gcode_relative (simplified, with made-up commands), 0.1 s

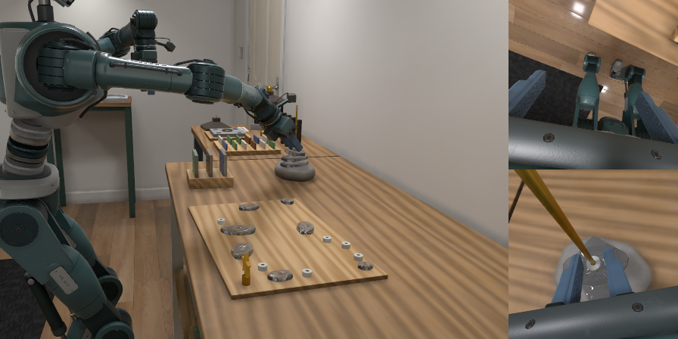R 701 -100 94, 69 13 -71, 18 -98 0, 26. L 309 170 250, 0 0 -100, 0 -100 0, 110. Base. Camera 19 -1359 387, 39 89 -25, 92 -39 2

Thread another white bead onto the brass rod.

T1 G91 G1 X-0.6 Y0.1 Z1.5 A0.0 B0.0 C0.0 S26.2
